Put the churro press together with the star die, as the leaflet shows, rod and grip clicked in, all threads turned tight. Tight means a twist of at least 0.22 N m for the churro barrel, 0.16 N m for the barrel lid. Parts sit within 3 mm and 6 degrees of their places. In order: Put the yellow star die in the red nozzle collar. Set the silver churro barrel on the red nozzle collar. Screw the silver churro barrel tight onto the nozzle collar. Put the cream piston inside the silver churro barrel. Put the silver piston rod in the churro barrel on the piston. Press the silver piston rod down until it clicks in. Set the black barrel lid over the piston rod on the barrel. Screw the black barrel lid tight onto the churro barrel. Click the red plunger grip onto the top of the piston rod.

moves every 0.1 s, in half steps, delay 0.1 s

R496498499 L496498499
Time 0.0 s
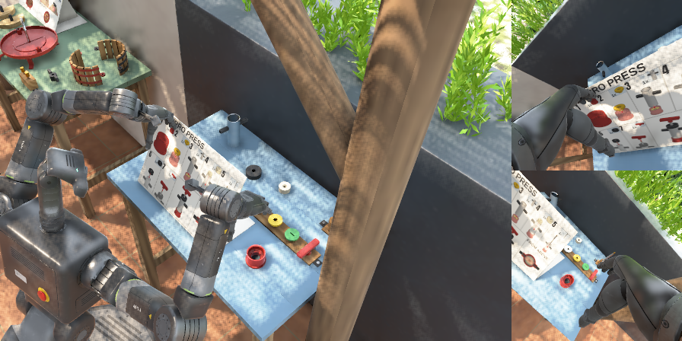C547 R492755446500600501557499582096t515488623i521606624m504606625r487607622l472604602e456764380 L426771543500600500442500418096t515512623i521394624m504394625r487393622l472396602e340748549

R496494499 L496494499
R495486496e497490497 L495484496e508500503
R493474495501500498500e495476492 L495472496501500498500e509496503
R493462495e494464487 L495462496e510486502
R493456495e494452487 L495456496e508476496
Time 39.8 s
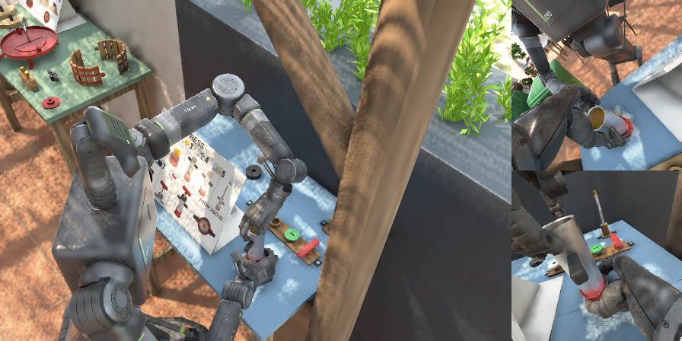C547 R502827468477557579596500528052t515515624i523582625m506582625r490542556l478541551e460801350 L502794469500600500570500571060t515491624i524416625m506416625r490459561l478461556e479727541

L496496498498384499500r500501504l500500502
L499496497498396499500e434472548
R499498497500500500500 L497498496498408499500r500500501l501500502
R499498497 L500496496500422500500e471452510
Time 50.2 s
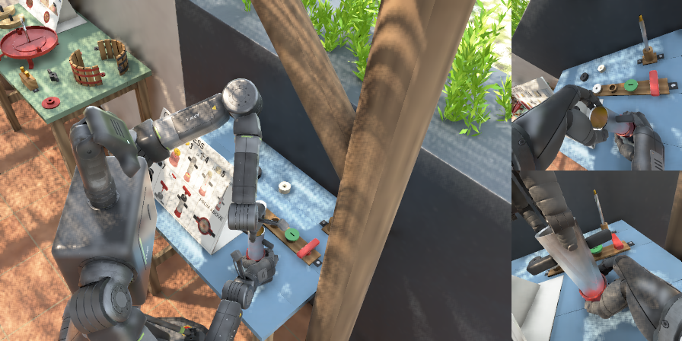C547 R502827468477558578596501528052t515514624i524581625m507581625r490543556l478541551e460800350 L501795469499600501480501402044t514485625i524426626m507428626r490460566l479461559e491704506

Lt503477495i499510498m499505497l501500497
Lt503479496m500507498r500500497l501500497
Lt503478496i499513498m500509498r500500497l501500497
Lt503479496r500500497
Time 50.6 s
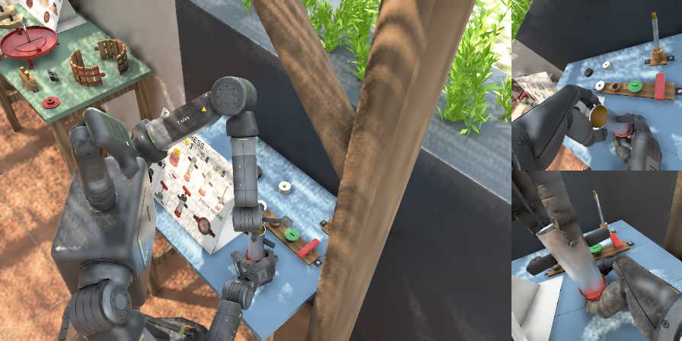C547 R502827468477557578596501528052t516514624i524581625m507581625r490543556l478541551e460801350 L502795469500600500489500401041t514482624i524425626m506428625r490460563l479461556e486690494

Lr500500497l500500498
L498496499500520500500r500500497l500500498e502506514
L498498499500550500500e507522544
L497498501500584500500r500499498l500499498e512548584
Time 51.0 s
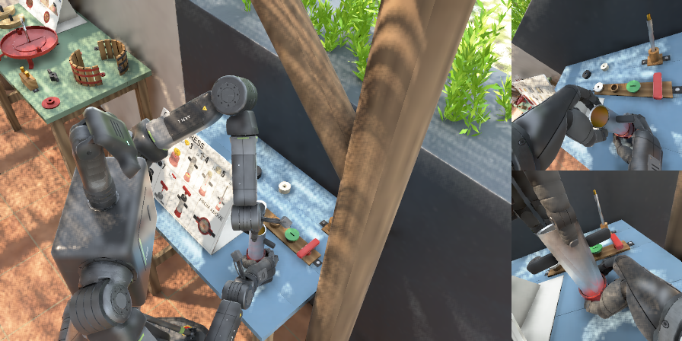C547 R502827468477557578596501528052t516514624i524581625m507581625r490543556l478541551e460801350 L502795469500600500480500402041t515483624i525426626m506429625r490460559l479461553e486691495

L497498501500608500500e511576619
L499498502500622500500e494574635
L499498502498624499500i498513497r499499499l500499499e468554634
L498498499498626499500e441532634
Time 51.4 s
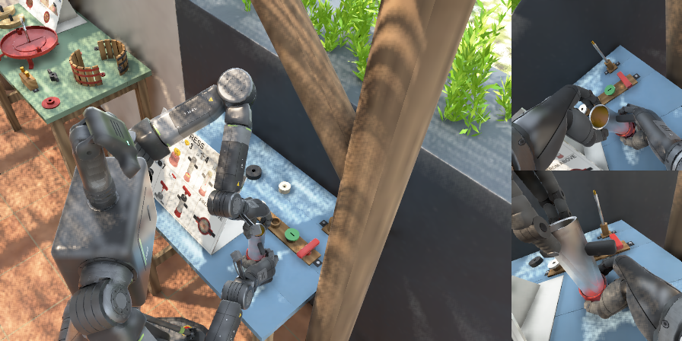C547 R502827468477557579596500528052t516514624i524581625m507581625r490543556l478541551e460801350 L502795469499600501419500441041t515483624i525426626m506429625r490459557l479460552e487703516

L496498498500626500500
L495498497500628500500r500499499l500499499e406506619
L495498497500628500500e407490595
L496498498498608499500
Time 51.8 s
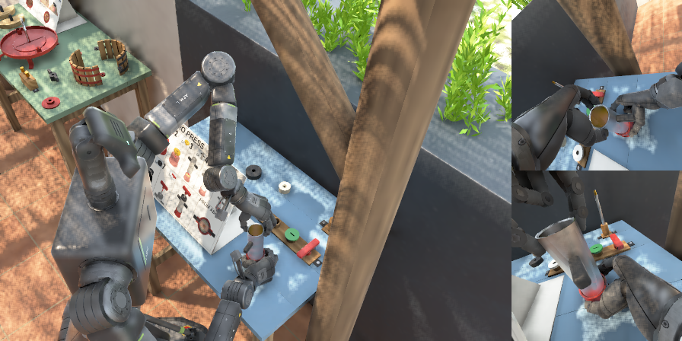C547 R502827468477557579596500528052t515514624i524581625m507581625r490543556l478541551e460801350 L502795469500600501403500523041t515483624i524426626m506429625r490458556l478459551e474707540

L496498498497580501500
L497498496499556502500e477476506
L497498496499550502500e485486504
L498500499499548502500e489500508
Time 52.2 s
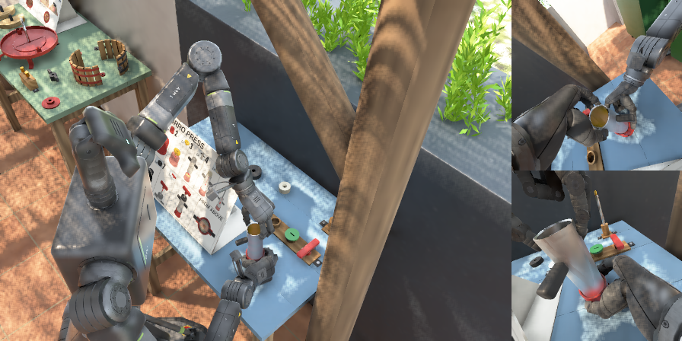C547 R502827469477557579596500528052t515514624i524581625m507581625r490543556l478541551e460801350 L502795469501600501429500570041t515483624i524426626m506429625r490458556l478458551e463703548

L498500499499548502500e495502506
Rt504537490 L498500499499544502500e501506503
L499500497501542503500t500479496r500499500e502520510
L499498497501540503500e501548521
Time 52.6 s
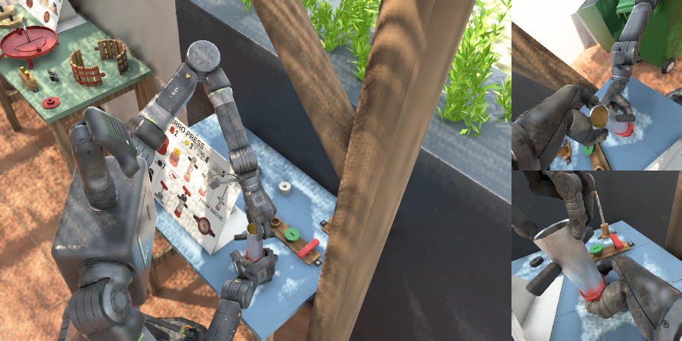C547 R502827468477557579596500528052t515514624i524581625m507581625r490543556l478541551e460801350 L502795469501600500454501589041t515483624i524426626m506429625r490458556l478458551e462704549

L496498498501542503500
L496498500499542502500e500566522
L498500499500554500500e508574515
L499500497502576501500e526586502
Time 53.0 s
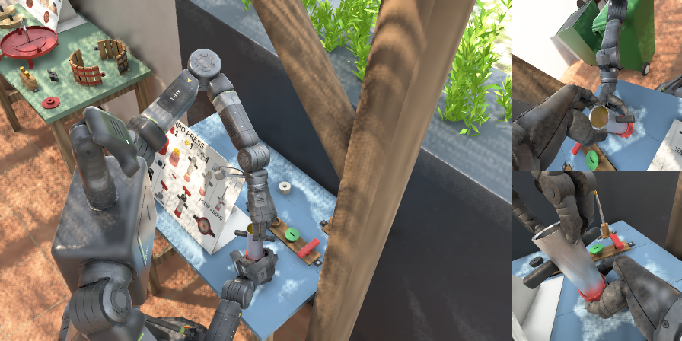C547 R502827469477558579596500528052t515514624i524581625m507581625r490543556l478541551e460801350 L502795469501600499482501598041t513483624i524426625m506429625r490457556l478458551e462714553

L498500499502598501500
L498500499500614500500
L499500497500622500500e577518433
L499500497502628501500
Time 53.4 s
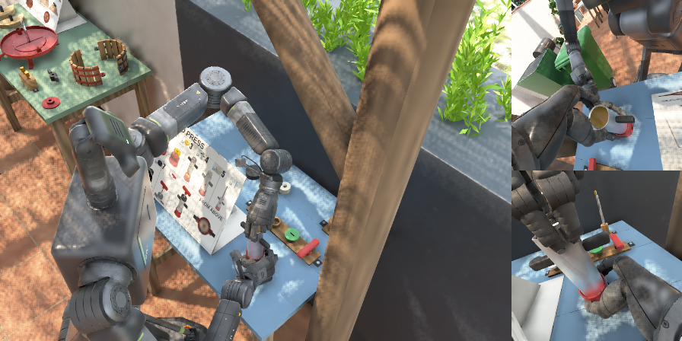C547 R502827469477558579596500528052t516514624i524581625m507581625r490543556l478541551e460801350 L502795469501600499548501588041t513483624i524426625m506429625r490457556l478458551e470728550

L499500497503628499500t503478496e576502413
L498500499503626499500
L497500501503624499500e556486414
L497498501502608501500e541476426
